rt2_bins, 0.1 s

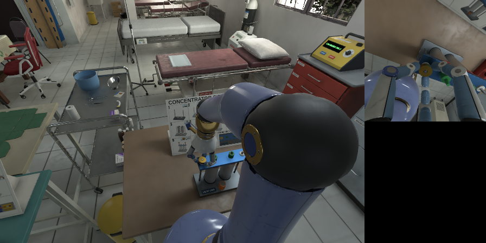R 374 -31 195, 0 0 -100, -9 -100 0, 28, tips 0 -21 146, 18 12 146, -19 11 146. Base. Camera 21 132 760, 71 -16 -69, -23 -97 0

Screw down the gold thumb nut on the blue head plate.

0 128 128 128 128 128 128 200 128 128 128 129 129 128 128 129 128 128 128 128
